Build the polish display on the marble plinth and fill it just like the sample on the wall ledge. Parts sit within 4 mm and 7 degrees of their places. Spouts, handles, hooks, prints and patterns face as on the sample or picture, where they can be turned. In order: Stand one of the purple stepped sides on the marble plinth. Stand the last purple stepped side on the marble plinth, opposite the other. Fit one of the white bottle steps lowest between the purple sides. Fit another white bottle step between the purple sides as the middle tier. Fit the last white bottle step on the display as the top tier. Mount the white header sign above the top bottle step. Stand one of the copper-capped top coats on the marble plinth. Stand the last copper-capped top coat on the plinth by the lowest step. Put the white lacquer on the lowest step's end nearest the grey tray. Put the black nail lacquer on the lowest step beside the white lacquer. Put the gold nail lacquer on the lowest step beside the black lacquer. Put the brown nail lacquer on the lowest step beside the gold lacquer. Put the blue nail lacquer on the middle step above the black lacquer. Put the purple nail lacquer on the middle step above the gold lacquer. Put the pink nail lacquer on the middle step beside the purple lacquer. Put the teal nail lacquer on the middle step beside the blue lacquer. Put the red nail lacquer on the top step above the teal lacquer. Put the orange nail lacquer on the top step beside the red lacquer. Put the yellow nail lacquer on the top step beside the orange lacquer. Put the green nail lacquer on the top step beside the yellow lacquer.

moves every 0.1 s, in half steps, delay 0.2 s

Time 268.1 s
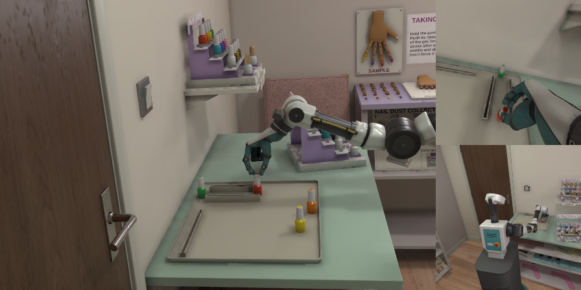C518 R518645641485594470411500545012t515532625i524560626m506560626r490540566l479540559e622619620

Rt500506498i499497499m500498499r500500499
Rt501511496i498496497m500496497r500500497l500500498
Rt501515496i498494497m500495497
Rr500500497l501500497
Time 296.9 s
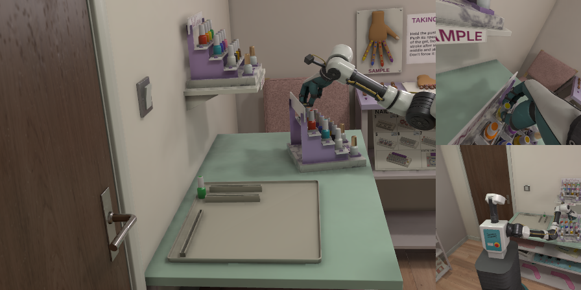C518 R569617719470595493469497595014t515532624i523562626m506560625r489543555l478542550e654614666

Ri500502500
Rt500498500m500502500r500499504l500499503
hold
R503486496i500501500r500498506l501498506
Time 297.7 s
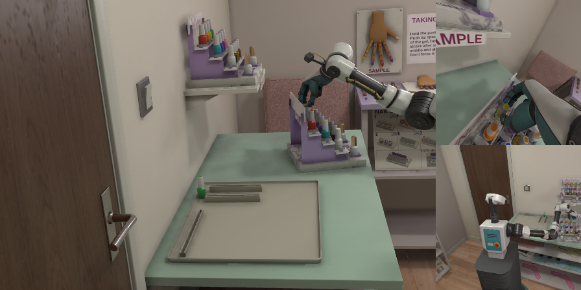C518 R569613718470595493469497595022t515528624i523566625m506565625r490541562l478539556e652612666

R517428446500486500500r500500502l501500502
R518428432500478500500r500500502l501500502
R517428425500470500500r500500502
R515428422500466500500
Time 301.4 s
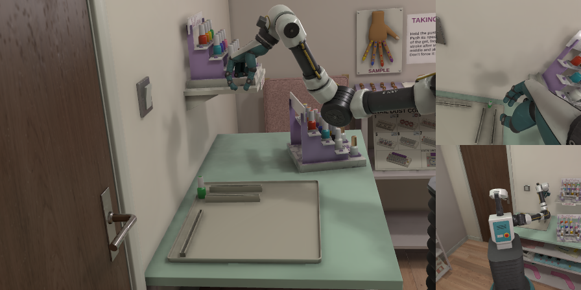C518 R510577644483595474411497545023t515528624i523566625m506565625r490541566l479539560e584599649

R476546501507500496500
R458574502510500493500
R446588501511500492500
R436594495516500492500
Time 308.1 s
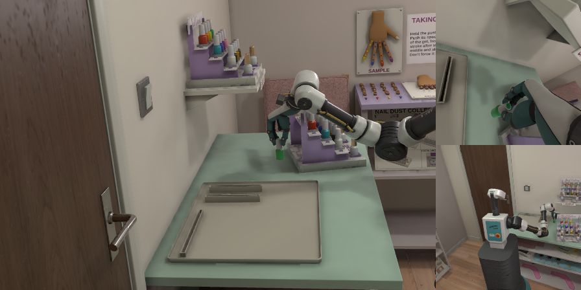C518 R540633677500600500432500573008t515535624i524561626m506556625r490543556l478542551e623630646

hold
hold
R506474508504508503500
R513450520506516506500
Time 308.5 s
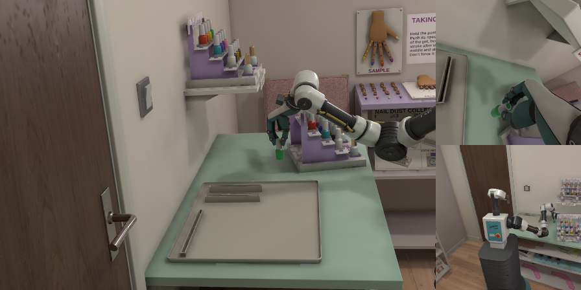C518 R540633677500600500432500573008t515535624i524561626m506556625r490543556l478542551e623630646

R519424535507524510500
R523412544507528510500
R525404552508532511500
R525402557508536511500
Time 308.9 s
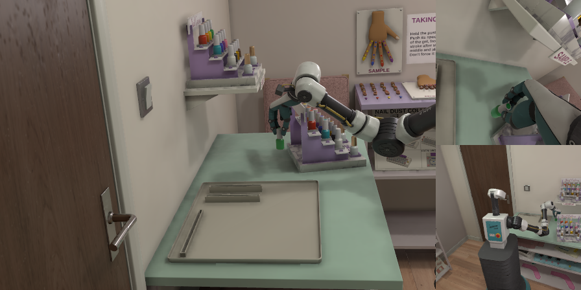C518 R543621683495600504443493582008t515535624i524561626m506556625r490543556l478542551e621625649

R524404562506536511500
R526406566503536510500i498490496m500498499
R527410569503536510500
R534416573502538508500
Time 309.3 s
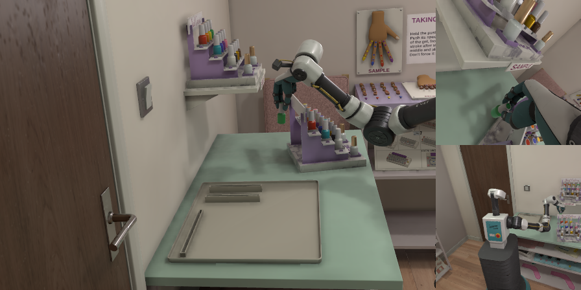C518 R548601698489599510467487594008t514535624i524561625m506556625r490543556l478542551e614615650

R545426576499538507500
R556436577497538504500
R566454574496536500500
R569472567493534499500
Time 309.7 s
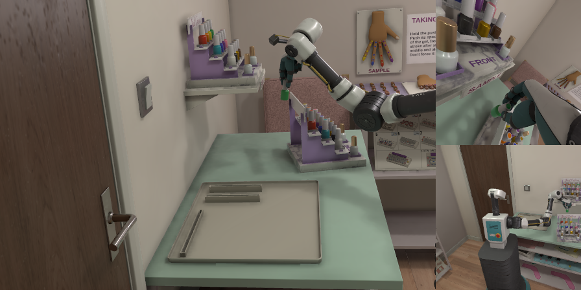C518 R555589711488599512490487599008t514535624i524561625m506556625r490543556l478542551e609603652

R561498560491530496500
R551518554489526492500
R537544544491522491500
R526564536491518491500
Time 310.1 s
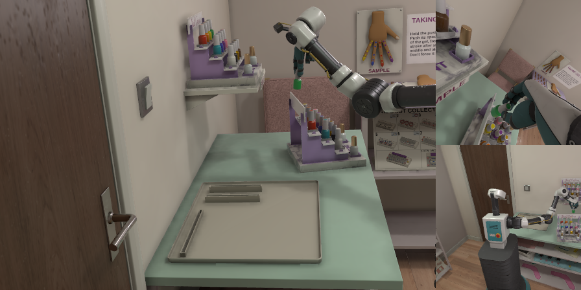C518 R566588724492599507510494599008t514535624i524561625m506556625r490543556l478542551e610596655

R517582523494512494500
R512588514495508496500
R507574505m500499500
R504554500
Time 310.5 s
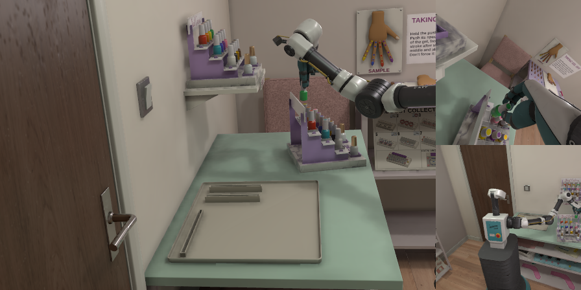C518 R570603730498600503519498598008t514535624i524561625m506556625r490543556l478542551e615601658

R503530496
R503514496
R503504496
hold
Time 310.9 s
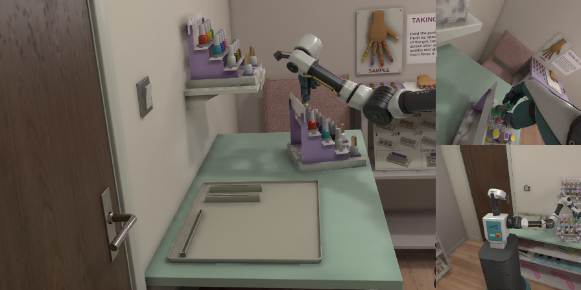C518 R570612730498600503520498598009t514535624i524561625m506556625r490543556l478542551e620605659

hold
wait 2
R501496497
R496500497499500498500
R494502497
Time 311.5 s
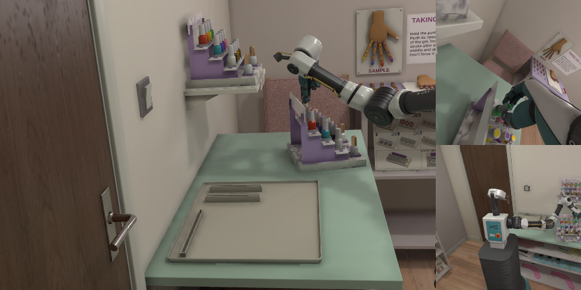C518 R570612730498600503520498598009t514535624i524561625m506556625r490543556l478542551e620605659

R491504496498500496500
R493504495
R497506495
R501508497
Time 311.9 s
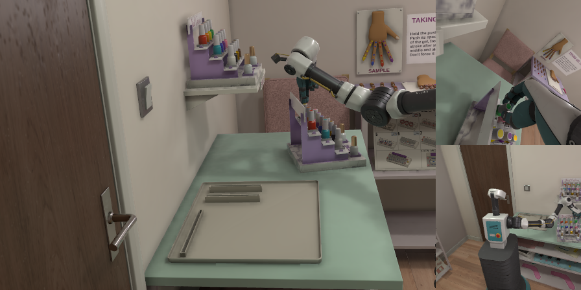C518 R568613730500600501520499598009t514535624i524561625m506556625r490543556l478542551e616605657

R504508498
R504508498
R503506496
R503502496
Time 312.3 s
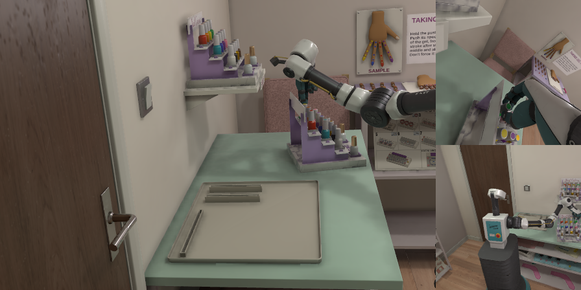C518 R568616730500600502520499598009t514535624i524561625m506556625r490543556l478542551e617606657

hold
hold
hold
hold
Rt502507498i499494498
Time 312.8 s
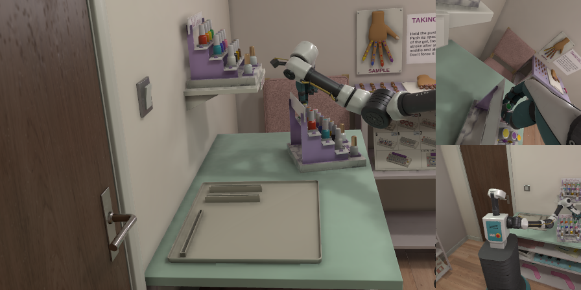C518 R568617730500600502520499598009t514535624i524561625m506556625r490543556l478542551e618606657

Rt500501500i500499500m500499500
Rt500498500i500502500m500502500
Rt500496500i500504500m500504500
Rt500493500i500508500m500512500r500499501l500499501
Rt500491500i500508500m500512500r500499504l500500503
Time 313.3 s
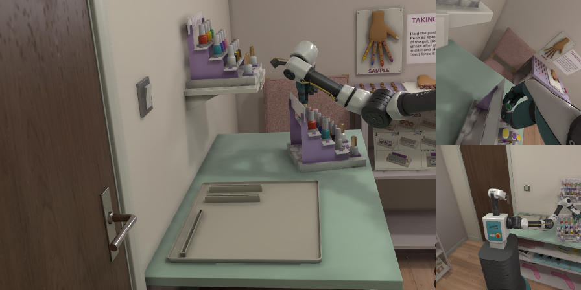C518 R568617730500600502520498598012t514533625i524563625m506557625r490543556l478542551e618606657

Rt501494500i500503500l500499504
Rr500499507
Rr500499505l501497504
Rr500499504l501498503
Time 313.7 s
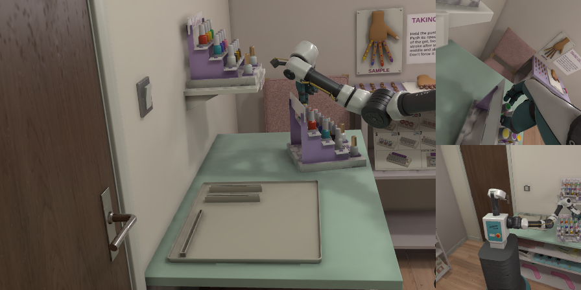C518 R568617730500600502520499598030t515525625i524570625m506569625r490542560l478541555e618606657

R504490498l501499503
R504476498r500500501
R510460497r500500501
R524446499l500500501
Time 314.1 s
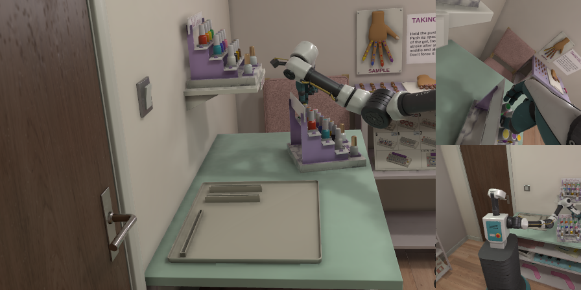C518 R568616730500600502520498598030t515524625i524569625m506570625r490540565l479539559e617605657

R541438501
R554432503
R556434502
R546444498
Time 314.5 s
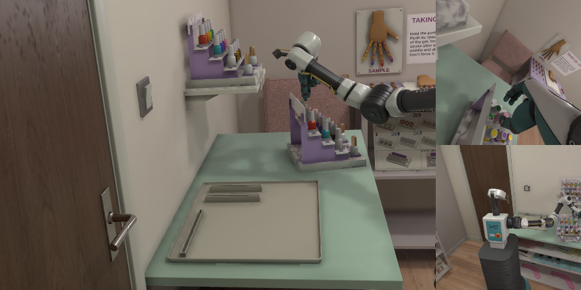C518 R573606731500600502520498598030t515524625i524569625m506570625r490540566l479539560e619602660

R531460495499500498500
R515478494
hold
hold
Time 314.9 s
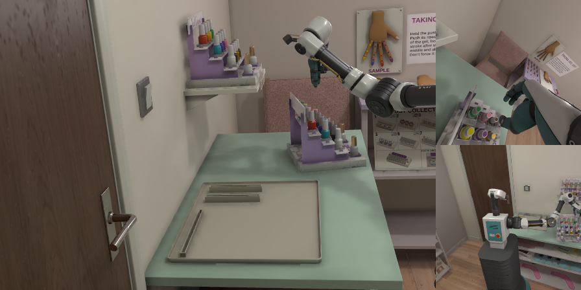C518 R581597731500600501520499598030t515524625i524569625m506570625r490540566l479539560e622599662

hold
hold
hold
hold
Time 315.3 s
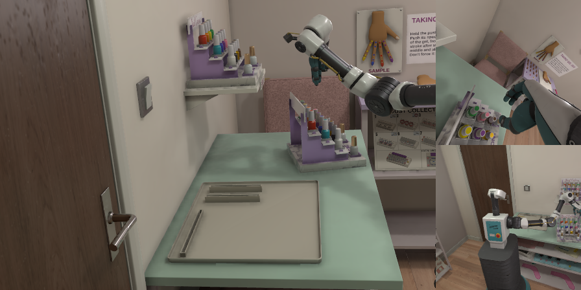C518 R581597731501600501520499598030t515524625i524569625m506570625r490540566l479539560e622599662

hold
hold
hold
hold
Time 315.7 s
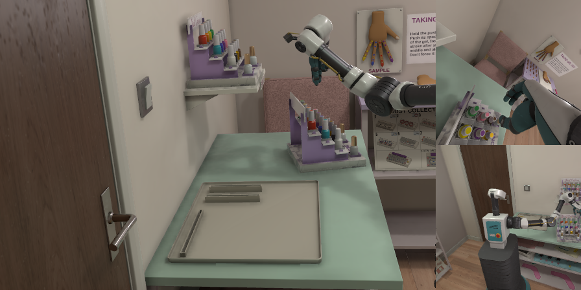C518 R581597731501600501520499598030t515524625i524569625m506570625r490540566l479539560e622599662

hold
hold
hold
hold
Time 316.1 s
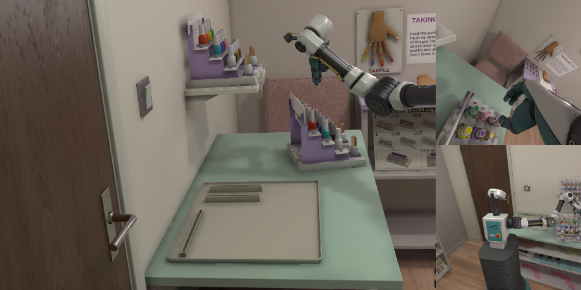C518 R581597731501600501520499598030t515524625i524569625m506570625r490540566l479539560e622599662

done
